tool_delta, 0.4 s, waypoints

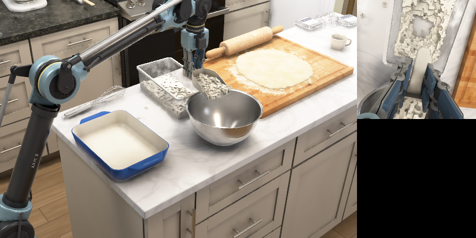R 61 824 1574, -1 100 0, 84 0 55, 24. Camera 1005, 0 55 84, 100 -1 0

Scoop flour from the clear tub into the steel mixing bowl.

R479500486500534500476
